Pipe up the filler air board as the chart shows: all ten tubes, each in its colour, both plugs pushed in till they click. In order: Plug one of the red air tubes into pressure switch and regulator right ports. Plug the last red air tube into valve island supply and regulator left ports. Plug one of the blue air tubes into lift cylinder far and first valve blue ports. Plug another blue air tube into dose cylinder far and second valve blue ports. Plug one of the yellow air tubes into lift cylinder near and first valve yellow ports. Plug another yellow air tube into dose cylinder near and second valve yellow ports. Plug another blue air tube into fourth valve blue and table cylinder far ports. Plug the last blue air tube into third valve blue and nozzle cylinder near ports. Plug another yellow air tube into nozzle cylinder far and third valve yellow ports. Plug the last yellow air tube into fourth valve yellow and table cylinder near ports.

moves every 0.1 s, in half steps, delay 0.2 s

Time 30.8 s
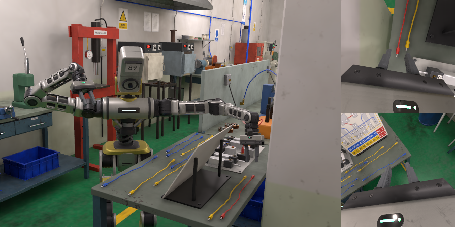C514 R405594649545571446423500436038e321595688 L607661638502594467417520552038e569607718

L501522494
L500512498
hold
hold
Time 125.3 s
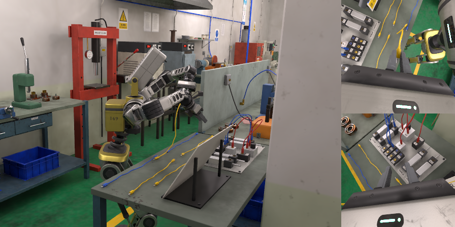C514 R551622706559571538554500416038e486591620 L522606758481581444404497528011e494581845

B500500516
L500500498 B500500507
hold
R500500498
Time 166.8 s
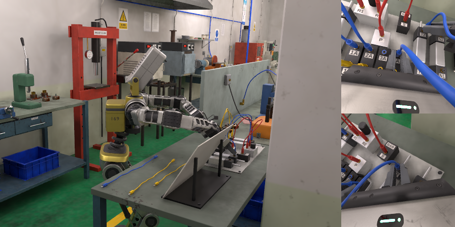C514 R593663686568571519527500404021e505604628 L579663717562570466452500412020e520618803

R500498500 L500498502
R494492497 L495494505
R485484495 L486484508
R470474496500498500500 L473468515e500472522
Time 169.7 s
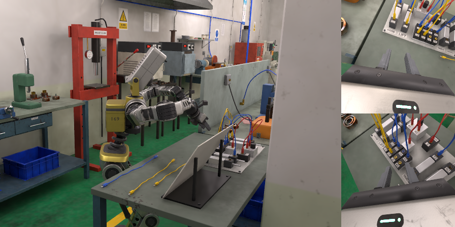C514 R557637714558571540557500418038e498594625 L549637788566570473462500408038e475609864

R498500498 B497500466
L500500498 B496500458
B495500450
B495500442
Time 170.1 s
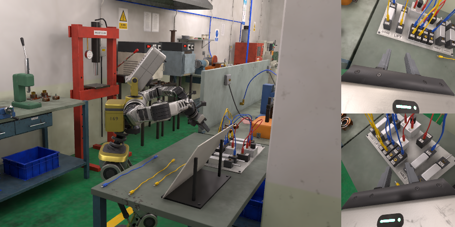C514 R554637704561571535550500413038e485594620 L552637779564570468455500411038e486609860

B495501436
R500500498 L500500498500502500500 B494501431
B493500427
B493500423
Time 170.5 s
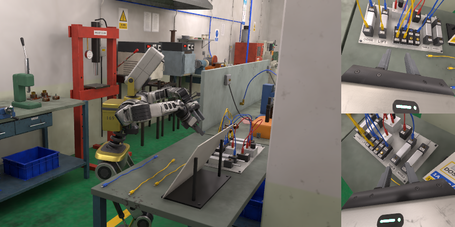C514 R541637681567571522531500405038e459594613 L556637755555570455436500423038e506609848

B493501422
B493501421
B493500422
B494500424
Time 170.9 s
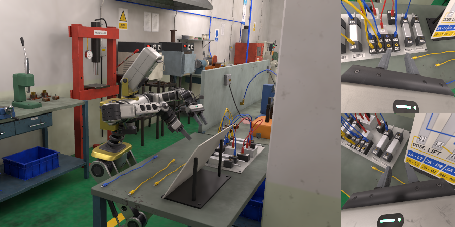C514 R524637661570571507510500401038e425594612 L553637730544570444422500438038e528609829

B494501427
B494501431
B494500437
B495500444
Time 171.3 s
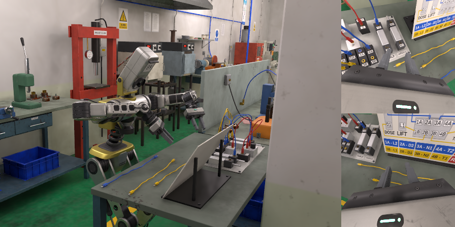C514 R498637642570571489484500401038e394594619 L544637701528570435408500460038e543609807

B496500451
L502500502 B497500459
R502500500 B497500468
B498500478
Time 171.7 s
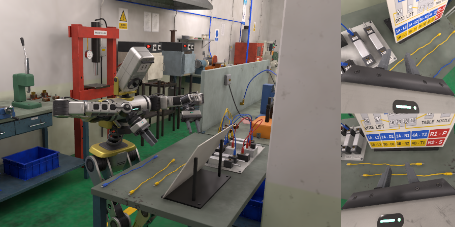C514 R480637634567571478469500405038e374594627 L535637686518570431403500475038e550609790

R502500502 B499500488
L502500502502498500500
R502500500
L500500500500500500500
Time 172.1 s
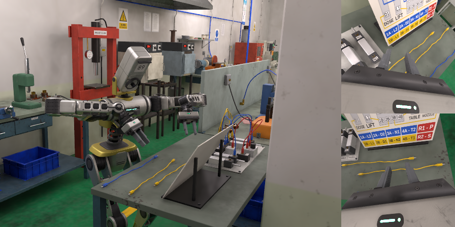C514 R475637632566571475465500406038e369594630 L532637682515570430402500479038e552609785

hold
hold
R496502497499498504500 L496502501504502499500
R489504494496494509500 L489504504511504498500
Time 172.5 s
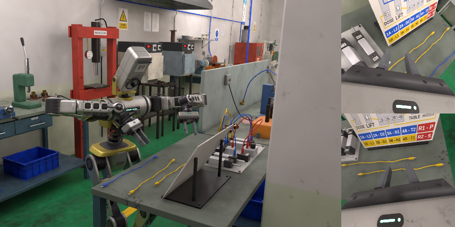C514 R475637633566571476465500406038e369594630 L532637682515571431402500479038e552609785

R480508488495488517500 L480508506517506497500
R475510483492484523500 L472512509523508496500
R471512482491482527500 L468512510527510495500
R469514480490480531500 L465512512529510495500
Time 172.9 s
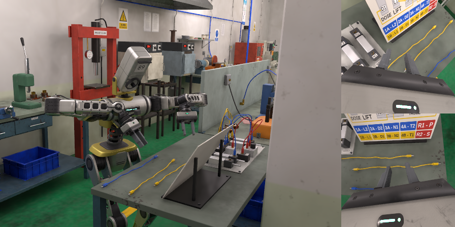C514 R471639630557579478476491403038e368594631 L527639683514580441401505484038e553607780

R467514479490480531500 L465514512529510495500
R467514479490480529500 L467516512529512495500
R469514480488480528500 L469516512529512495500
R469516480488480530500 L469516512529510495500
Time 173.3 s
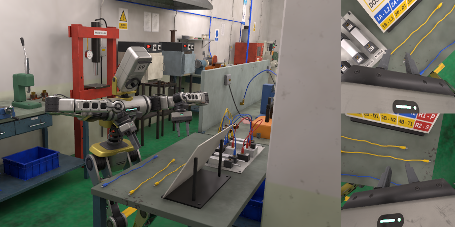C514 R464642625542589479494480402038e369593631 L520642686513590459401511495038e553603769

R469516480490480531500e512484500 L469516512529510495500
R469516480490482529500 L467516512529512495500
R469514480488482528500 L469516512529510495500
R467516479490480529500 L469516512529510495500
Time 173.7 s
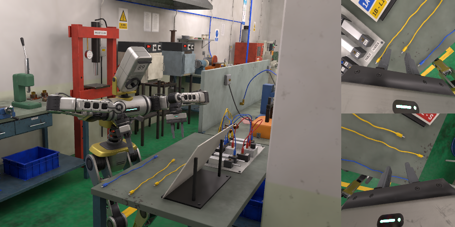C514 R457645621524594477514473405038e371590631 L513646689513597479401515506038e551600757

R469516480490480529500 L469516510529510495500
R469518480490480531500 L471516511529512495500
R470518478488480530500 L471516513529512495500e476486446
R472516478488480528500 L471518513529510495500
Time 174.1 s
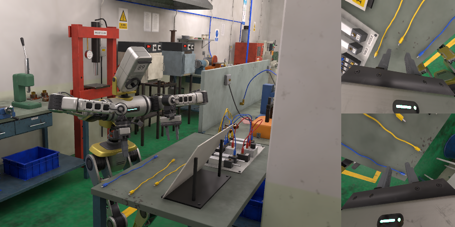C514 R450649616507596472535471411038e374589630 L506649691516599501403516518038e548598745

R469516480490482529500 L471516513529510495500e473488450
R469516480490482529500 L471516513529512495500e467478451
R472516478488480528500e513506494 L471516511527512495500e462472452
R472516478488480528500e514512492 L471516511527510495500e460476454
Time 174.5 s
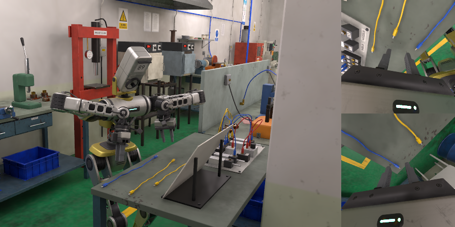C514 R444652612492593465552474419038e377588629 L501653694520596519405514528038e541594734

R472516478490480531500 L471514511529510495500e458480453
R472514478490480531500 L473514511529510495500e454482452
R472514478488480528500 L473516511529510495500e452484454
R472516478488480528500 L471516511529512495500e449490456
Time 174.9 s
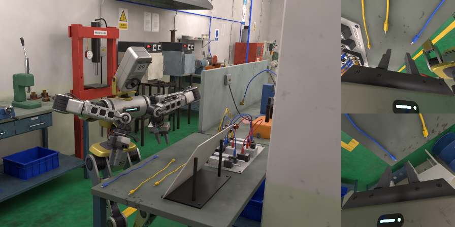C514 R437656606476586454571483432038e380590628 L494656697527588540409510539038e532590723

R474516479490480529500 L471514511529512495500e447494457
R476516479490482529500e508522491 L474514509527510495500e447498459
R477516481491484525500e506526491 L478516508523508496500e456510465
R480520486492486521500 L482520507521508498500e467522469
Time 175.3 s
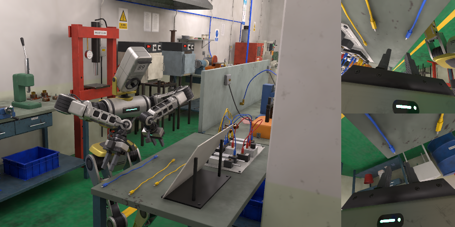C514 R432659602467577445582493443038e382592627 L488659699533577554412504548038e520588713

R489524492495492513500 L489524506513506498500
R497528495499496506500 L495526503504502499500
R498522498 L498522500
R500512500e501518496 L500514500500500500500
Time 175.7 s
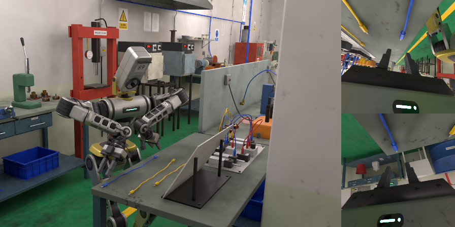C514 R429664600463571440586500449038e384594626 L486664700536571560414500551038e515593708

R500506500e496512497 L500506500
L500502500
hold
hold
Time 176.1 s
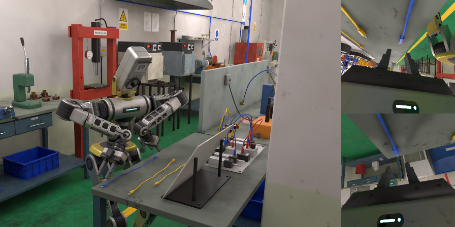C514 R429666600464571440586500449038e384596625 L486666700536571560414500551038e515594708

R503508505498498500482 L500510500500498500482
R507518507 L498518500
R509526508500498500500 L498526502500496500500
R507530507 L498530502
R505530505500498500500 L500530500
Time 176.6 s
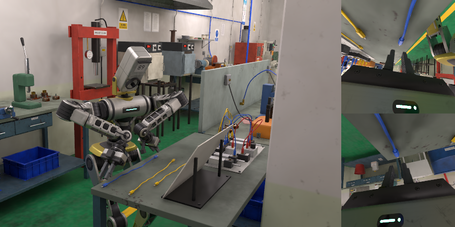C514 R430670601464570439587500450020e386598625 L485670700535571561413500550020e515596707

R504526503e505520495 L500526500
R502520502e497524495 L498520500500498500500
R500514500e496520497 L498514500
R498510500 L500508500
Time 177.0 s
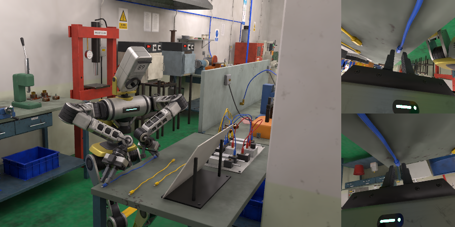C514 R431675602465570438587500451020e388602624 L485676700535571562413500549020e514600706

R500504500 L502504500
hold
R500502500
R500502500500500498480 L500502500500500500480
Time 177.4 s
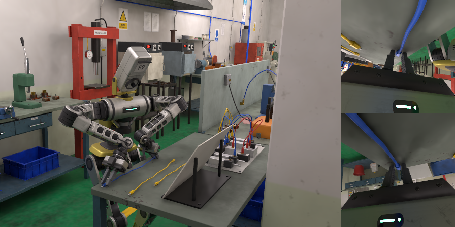C514 R431677602465570438587500451020e388603624 L485677700534571562413500549020e514601706

hold
R500502498500500500500
hold
hold
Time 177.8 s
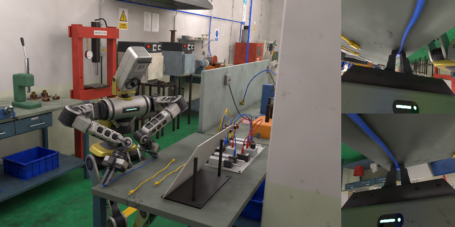C514 R431677602465571438587499451013e388604624 L485677700534571562413500549013e514601705

hold
R500494500 L500492498
R502484502 L500484498
R509472508503502496500 L504474501496496499500
R516468513505504493500 L508468502491492496500
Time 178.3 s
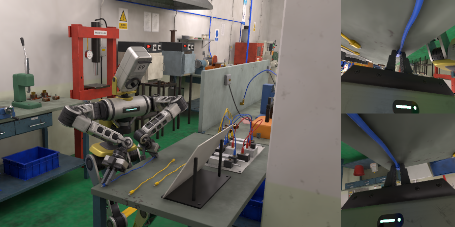C514 R431674602465571438587499450013e387603624 L485674700534571562412501548013e514600706

R526476521511506488500 L516474503485486491500e516460521
R534486527514508482500 L523484508480480488500
R539490530516508481500 L529488510476476487500
R541492532516510481500 L529488510474476487500
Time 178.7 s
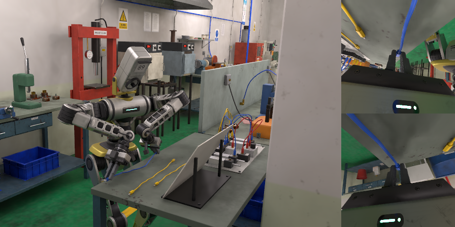C514 R437670607471579446584494446013e387601624 L489669701532576556408513536013e518593710

R541492532516510479500 L529488510474476487500
R541492530516510479500e502490500 L529488510474476487500
R541492530516510479500 L531488510474476487500
R545490533516510479500 L533488510474476487500
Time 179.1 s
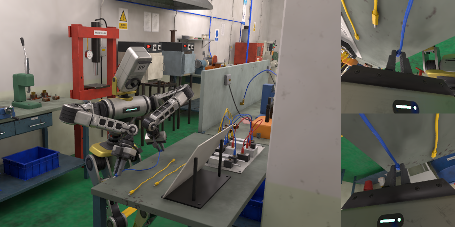C514 R446668614480589459578489439013e389600624 L496667703531583545405527514013e524585719

R548490538516510479500 L536486513474476487500
R553488541516510479500 L540484514474476487500
R561486542516508479500 L544482517474476487500e520464555
R565484545516508479500 L548480517474476487500e517464560
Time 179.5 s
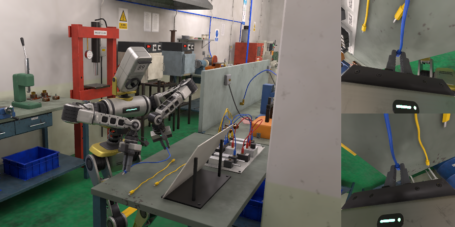C514 R456666622491595470572485432013e391600624 L503664706532588535407536493013e530578729

R566484547516510481500 L548480517474476487500
R568484548516510481500 L549480520476476487500
R570482548516508479500e534496503 L553478520476476487500
R572480549517510477500e534498503 L555478519474476487500
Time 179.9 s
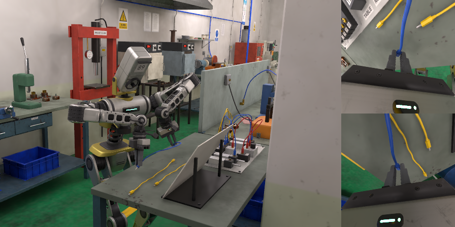C514 R473662633506598484563484424013e399600624 L515659711536591522416542466013e534571743

R576480551516510479500e540500504 L557478519474476485500e528506575
R578482552516510479500e544502506 L559478522474476485500e539530581
R580482552516510479500e544504506 L561480522474476487500e541544583
R579480554516508479500e547504509 L563480520474476487500e535548582
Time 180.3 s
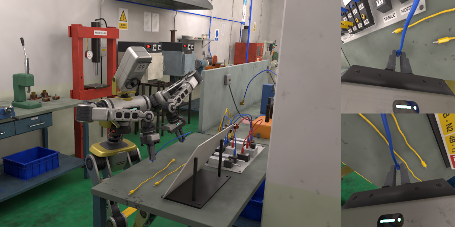C514 R490657645521598495554484418013e408599625 L528654715542590511429540443013e540573760

R583480555516508479500e549506511 L565480521474474485500e523540580
R585480555516510479500e552508514 L569480522474474485500
R587480557516510479500e554508517 L570482520474476487500e510544575
R589480558516510479500e555508521 L572484518474476487500e509554571
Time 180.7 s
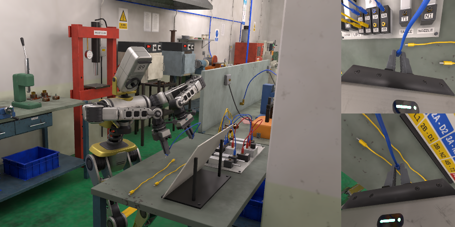C514 R508653657536593505546487412013e420601628 L543650720550587502446533423013e546582779

R591482556516510479500e557510523 L576488519476476485500e504552564
R591482556516510479500e556512527 L576490517474476485500e501554557
R593486559517510477500e559514532 L579492513474476485500
R595490557515510476500 L582496510474476487500
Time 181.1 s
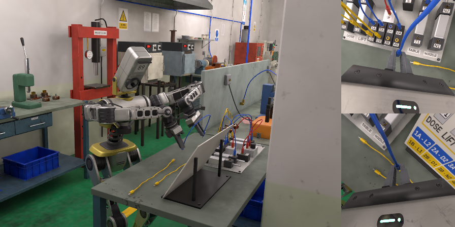C514 R528649670551585513537492408013e433603633 L559647724559581496465521409013e547594793

R595496555514510478500 L580504505474476487500e496538530
R594502553516508479500 L579510503474478487500e498538522
R583514545514508482500 L569520501480482488500
R563524533509506487500 L553528500485486491500
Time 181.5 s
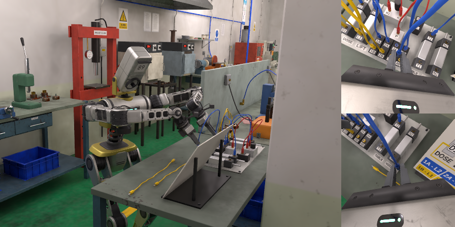C514 R547648681563576518531497405013e446608642 L575648725566574493481507402013e546602801

R537530519503504493500 L533532498491492494500
R517530507501502496500 L515530499e502516498
R504524501 L502522498e502514500
R500514498 L500512500
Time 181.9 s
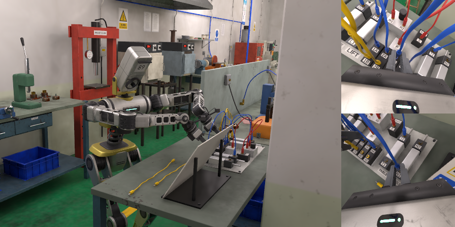C514 R556654686568571519527500404013e452613648 L584655725570571492488501401013e547606801

hold
L498502500
hold
hold
hold
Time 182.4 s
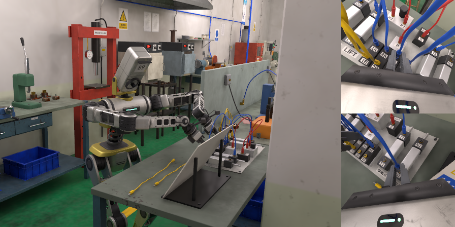C514 R556656686568571519527500404013e452614648 L583657725570571492488501401013e547607801

R498504498 L498500498
R497506495 L498502498
R497508495 L498506500
R498508498 L498510500
R500510500 L500510500
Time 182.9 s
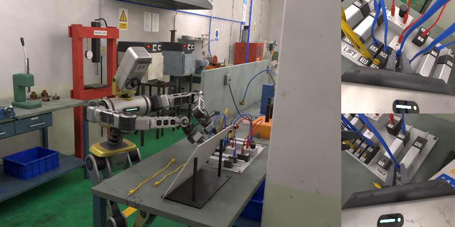C514 R556657685568571519527500404013e452615648 L583657725570571492488501401013e547607800

R500510500 L500510500
R500510502 L500510500
R500512502 L500512500
R500512500 L500512500
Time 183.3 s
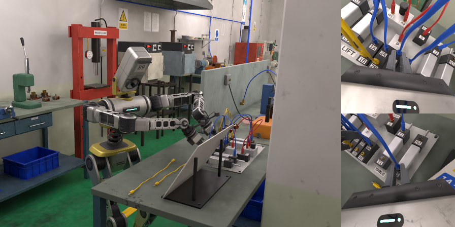C514 R556659685568571519527500404013e451616648 L583659725570571492488501401013e547607800

R500516500 L500516500500500502500
hold
R502518500
hold
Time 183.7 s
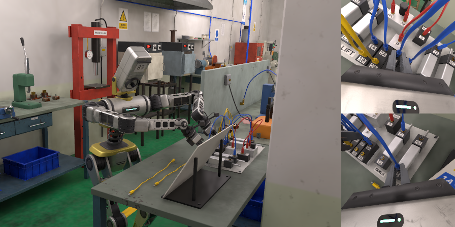C514 R556659685569570519527499404013e451617648 L583659724572569492488500401013e547607800

hold
L500510500
L500504500
L500500500
L502494500
L500494502
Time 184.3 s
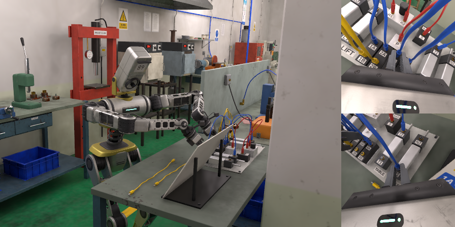C514 R556659685569570519528499404013e451617648 L583659724570571492488500401013e547607800

hold
L498500500
L498504498
L498508498
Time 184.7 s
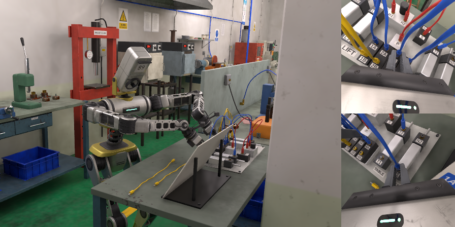C514 R556661686568570519528500404013e452618648 L583659725570571492488500401013e547607800

L500510500
L500512500
L500516500
hold
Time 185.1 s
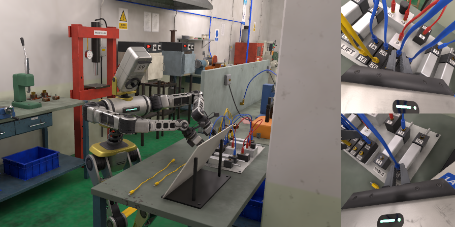C514 R556661686569570519528500404013e452618648 L582659725571570492488500401013e547607800

hold
L502510502
L502504502
L502500500
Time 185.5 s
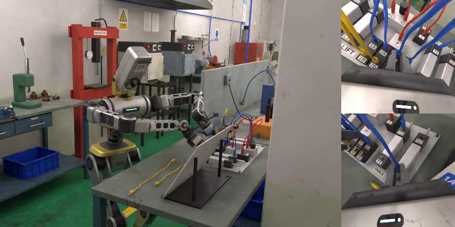C514 R556661686569570519528499404013e452618648 L582659725571570492488500401013e547607800

L502494500
L504494501
L508498500
L506502499
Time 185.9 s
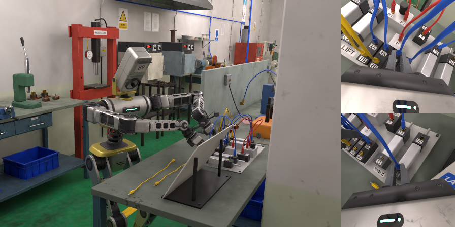C514 R556661686568570519528500404013e452618648 L583659725570571492488500401013e547607800

L502504498
L500508500
L500510500
L500510500
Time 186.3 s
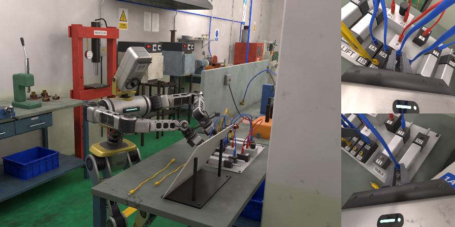C514 R556661686568570519528500404013e452618648 L584660725570571492488500401013e547607800

L500512498
hold
hold
hold
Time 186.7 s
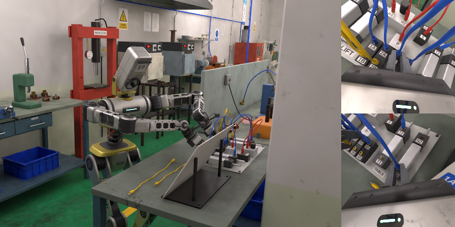C514 R556661686569570519528500404013e452618648 L583661725571570492488501401013e547608800

R498496500
R498490500
R498486500e496482497
R498484500e496482497
R496492497
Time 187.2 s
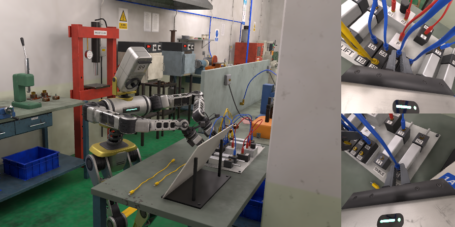C514 R556659686568570519527499404013e452616648 L584661725570571492488501401013e547608800

R496498497 L500502498
hold
R500504500
R500508500
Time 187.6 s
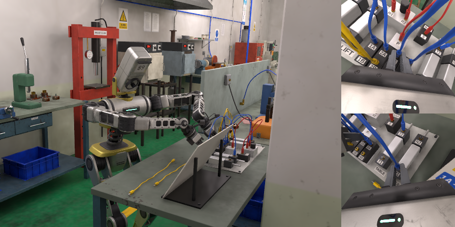C514 R555658685568571519527500404013e451615647 L584661725570571492488501401013e547608800

R500512500
R500512500
R500516500
hold
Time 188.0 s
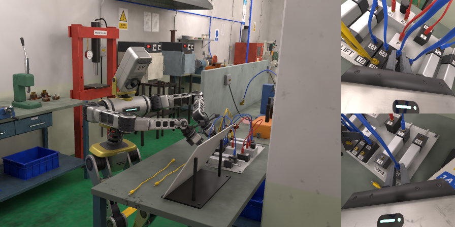C514 R555659685569570519527499404013e451616647 L584661725570571492488501401013e547608800

hold
R502512500
R502506500
R500500500
R502496500
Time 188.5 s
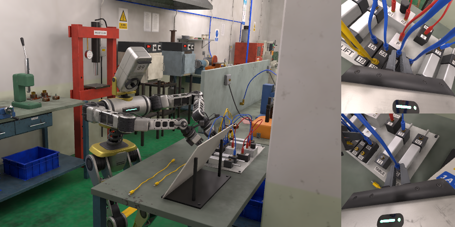C514 R555659685569570519527499404013e451616647 L584661725570571492488501401013e547608800

R506494501
R508496502
R506502501
R502506500
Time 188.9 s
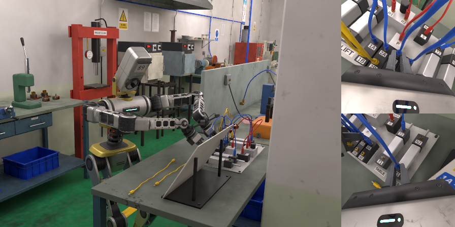C514 R556658686568571519527500404013e452615648 L584661725570571492488501401013e547608800

R500508498
R500508498
R500510498
R500514500
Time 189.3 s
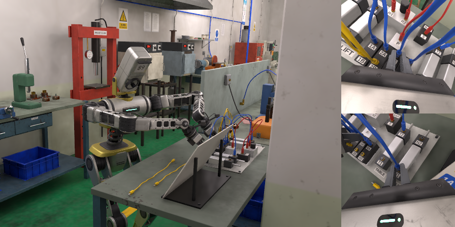C514 R556659686568571519528500404013e452616648 L584661725570571492488501401013e547608800

R502514500500500500500
hold
hold
hold
